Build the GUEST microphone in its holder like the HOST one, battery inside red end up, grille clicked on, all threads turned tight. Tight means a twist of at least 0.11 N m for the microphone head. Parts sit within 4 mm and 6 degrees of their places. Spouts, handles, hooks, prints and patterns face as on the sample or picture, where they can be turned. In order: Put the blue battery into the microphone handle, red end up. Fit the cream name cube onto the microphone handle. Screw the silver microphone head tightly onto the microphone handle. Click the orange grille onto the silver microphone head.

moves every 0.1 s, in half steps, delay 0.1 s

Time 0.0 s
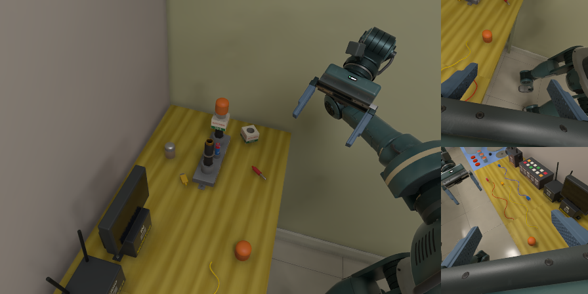C546 R560605367448553433420496559110e604640440 L558650281509565576599501488110e598656196

hold
B504498497
B515492489
B528484479
B540478471
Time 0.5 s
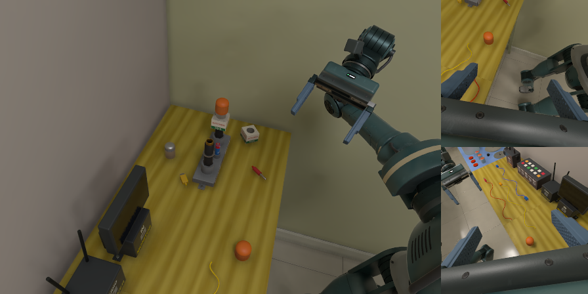C546 R559605369447553434421495560110e603640442 L556650283509565576599502486110e594656198

B547474466
B549472464
B546474466
B538479472
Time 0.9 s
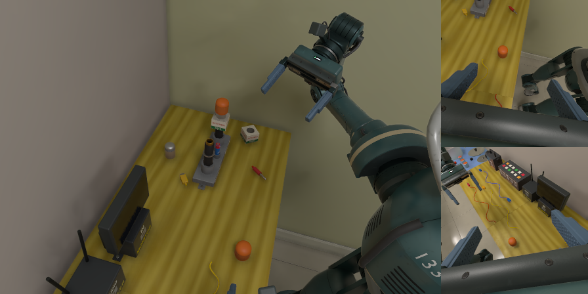C546 R542605388440553440428496569110e596640454 L530650303518565574597501475110e563656212

B526486480
B512493491
hold
hold
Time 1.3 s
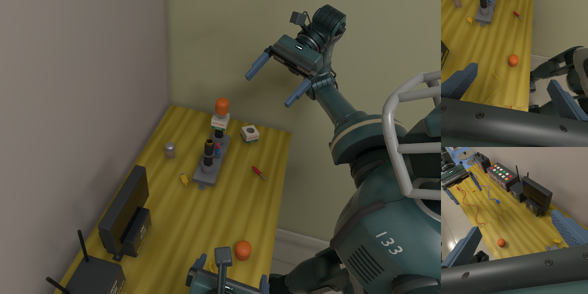C546 R535606398437553443431496572110e592640462 L518650313522565573596501470110e543656223

hold
hold
hold
hold
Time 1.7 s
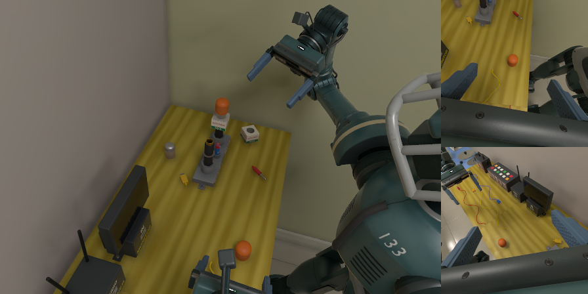C546 R536605397437553443431496572110e592640461 L519650313522565573596501471110e544656222

R497510505499506497460
R493522514499512494460
R486538524500518493460
R483554532501526488460
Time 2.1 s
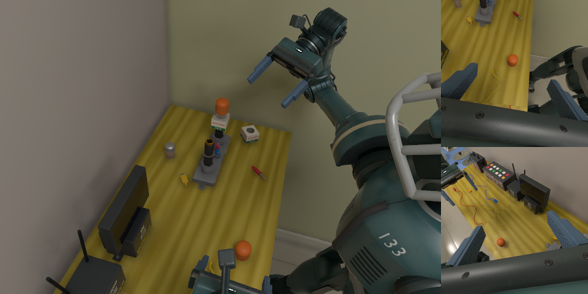C546 R534609399435555447435498576093e591642461 L519650313522565573596501471110e544656223

R481562538500530486460
R480566540500532486460
R480568540500534486467e518538491
R480568540501534484500e529530496
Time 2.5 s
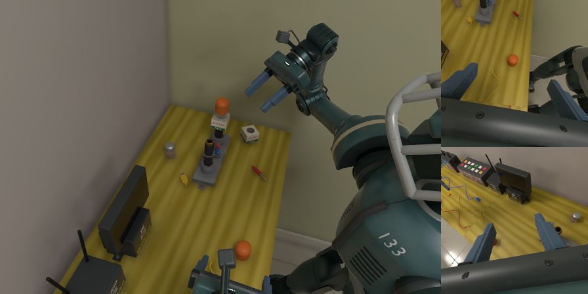C546 R531620406431561460451503587062e588653458 L519650313522565573596501471110e544656223

R482566541501532484500e537522499
R482564541500532486500e534520496
R482566541500534486500e540512498
R483566539500534486500e537510499
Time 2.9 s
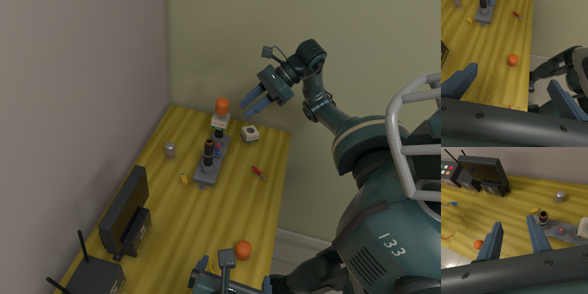C546 R527635415431569477474507596038e595659457 L519650313522565573596501471110e544656223

R483568539503534485500
R483568539501532484500
R483566539500532486500
R485564540500534486500
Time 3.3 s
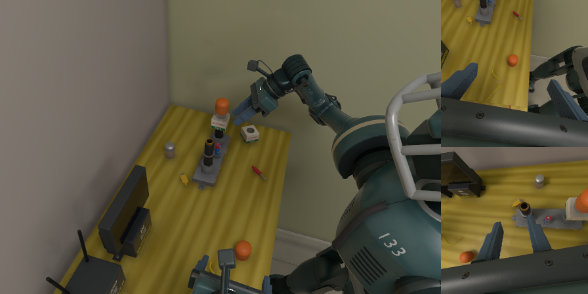C546 R522652425437577496503508600038e601661457 L519650313522565573596501471110e544656223

R485566540500534486500
R486566539500532486500
R486566539500532486500
R486564539502532487500
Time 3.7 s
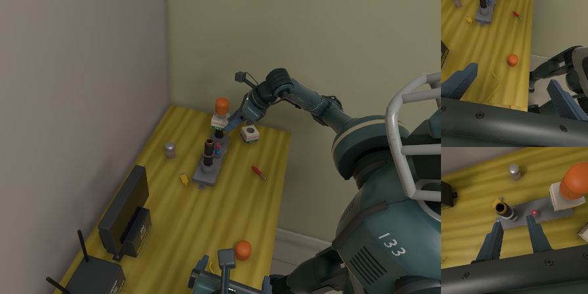C546 R519666433446584510528506596038e604662456 L519650313522565573596501471110e544656223

R486566539502532487500
R485570536500530486500
R487572530500526490500
R489570524500520493500
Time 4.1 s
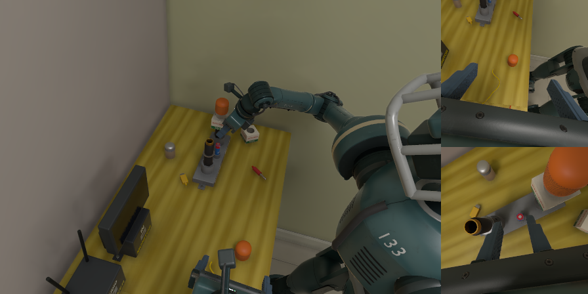C546 R516680441458588521548502588038e603659457 L519650313521565573596501471110e544656223

R493556514501512496500
R494536508
R498518503500500500500
hold
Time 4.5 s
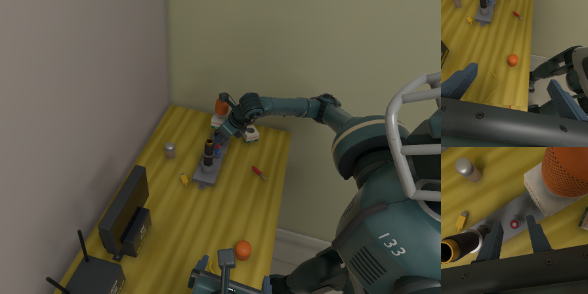C546 R514692444463590525556500583038e602661457 L519650313522565573596501471110e544656223

hold
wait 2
R498506499
R496514499498500499500
R493520500
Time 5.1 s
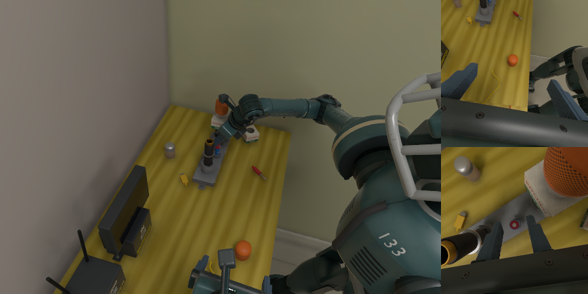C546 R514693444463590525556500583038e603661457 L519650313522565573596501471110e544656223

R493524500500500500477
R494520501
R497512501
hold
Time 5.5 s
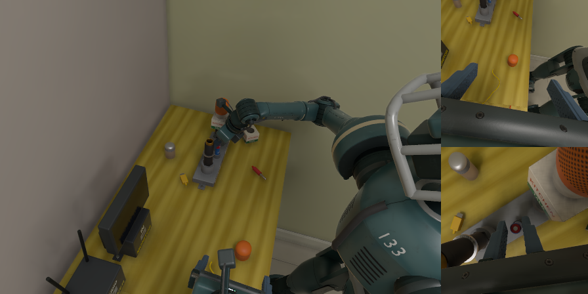C546 R513698444464590524556500583020e602663456 L519650313522565573596501471110e544656223

R500502500
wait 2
R500494500
R500484500
R500464500499498502500
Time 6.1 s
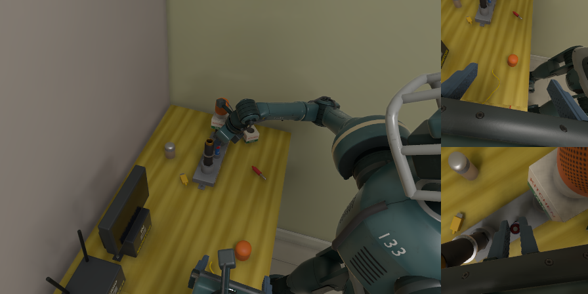C546 R513698444464590524556500583016e602663456 L519650313522565573596501471110e544656223

R500448500500496500500
R499434497498490499500
R497420493498482499500
R495408489500474500500
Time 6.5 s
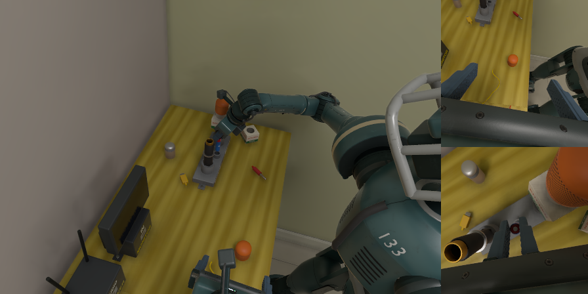C546 R513687444463590522553501585016e601659458 L519650313522565573596501471110e544656223

R491404484500468500500
R486410474500464500500e475448512
R483426464500464500500e465456505
R477444453500466500500e453484497
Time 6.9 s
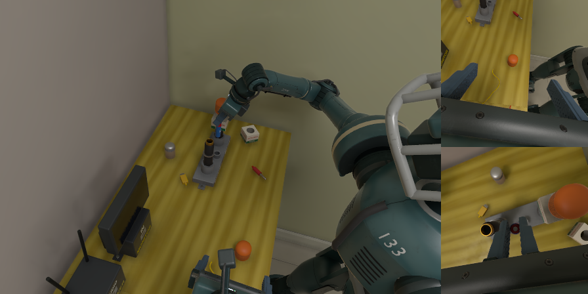C546 R511667440459590513533501595016e596648461 L519650313522565573596501471110e544656223

R473462443500468500500
R473478448499476502500
R480488462501484503500e462506489
R489494480
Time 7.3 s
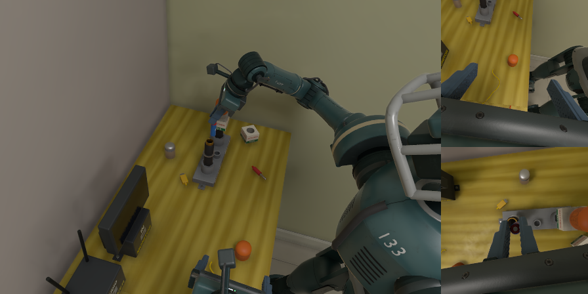C546 R506659431457590505512501599016e585648459 L519650313522565573596501471110e544656223

R497498493
hold
hold
R500504500
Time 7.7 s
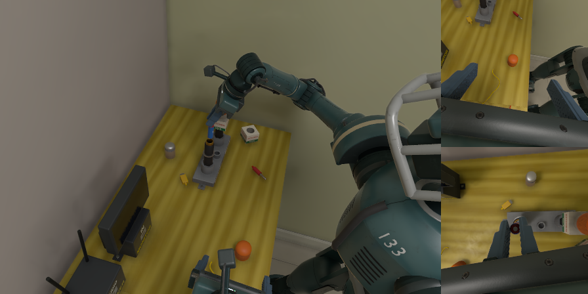C546 R504658427456590503507500600016e583648458 L519650313522565573596501471110e544656223

R499512502
R501518503
R501524503
R500528500
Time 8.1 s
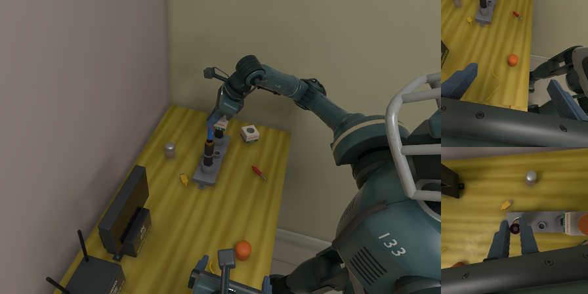C546 R504660427456590503507500600016e585648459 L519650313522565573596501471110e544656223

R500534500
R500540500
R500544500
R500540500
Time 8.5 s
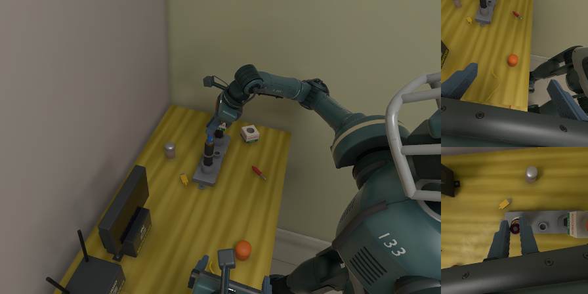C546 R504668427456590503507500600016e589648459 L519650313522565573596501471110e544656223

R500536500
R500524500
R500512500
R500504500
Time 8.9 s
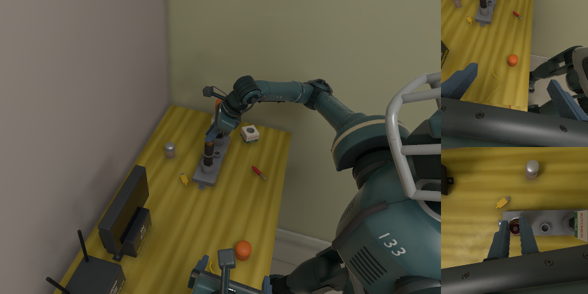C546 R505675427456590503507500600016e592649460 L519650313522565573596501471110e544656223

hold
hold
hold
R500500500500500500513
hold
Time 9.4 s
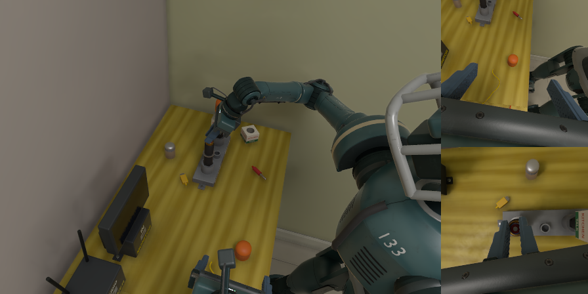C546 R505676427456590503507500600016e592649460 L519650313522565573596501471110e544656223

hold
hold
R503496499
R504486498
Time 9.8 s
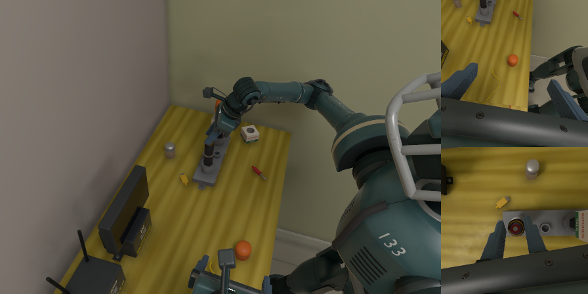C546 R504676427456590503507500600029e592649460 L519650313522565573596501471110e544656223

R514480497499506497540
R529478493499514497540
R538482497498520499540
R539496503498520499535
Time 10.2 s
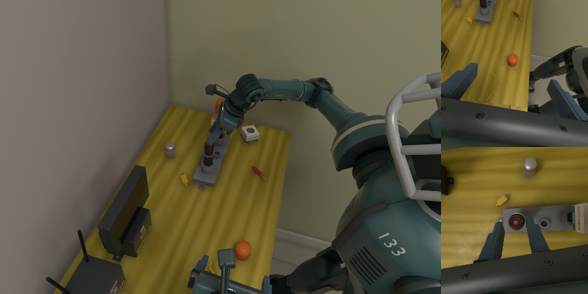C546 R508672427457590505512501599038e592647461 L519650313522565573596501471110e544656223

R536506508499520497500e530456509
R534508511499520497500e527490504
R539514524500526500500
R546524543500532500500
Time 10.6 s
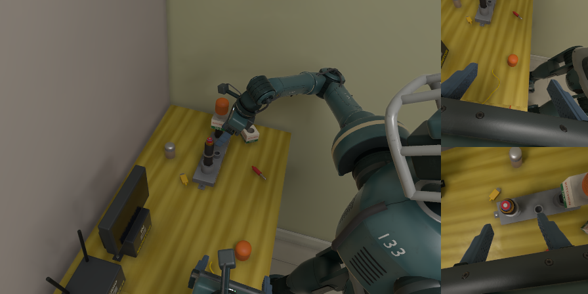C546 R516672428460591510527501596073e599640462 L519650313522565573596501471110e544656223

R547530559500536500500
R545532565503538499500
R544534566503538499500e548554475
R543532568502536501500e553536478
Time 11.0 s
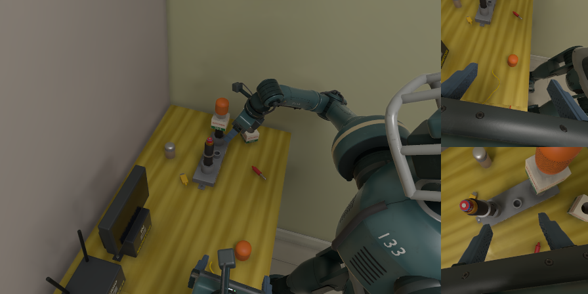C546 R526678439463591521551501586073e607659457 L519650313522565573596501471110e544656223

R542534570502536501500e555518484
R543534568503536499500e547514484
R542532570503538499500e542520480
R542534570502536501500e536526476
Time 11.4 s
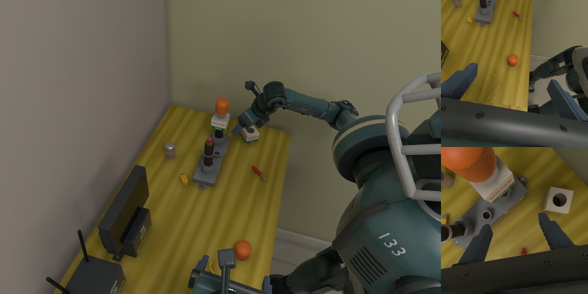C546 R535685454470590531572501569073e619665453 L519650313522565573596501471110e544656223

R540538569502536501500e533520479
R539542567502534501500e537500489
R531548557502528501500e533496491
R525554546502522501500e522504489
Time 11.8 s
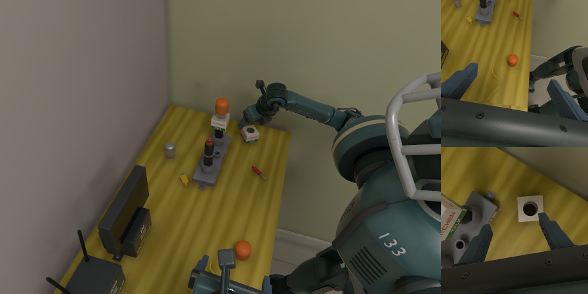C546 R544693469478590538588501547073e626668449 L519650313522565573596501471110e544656223

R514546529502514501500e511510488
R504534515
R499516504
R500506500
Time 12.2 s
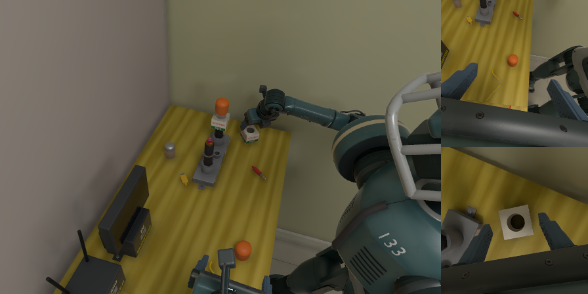C546 R547702476482589541593501537073e630670447 L519650313522565573596501471110e544656223

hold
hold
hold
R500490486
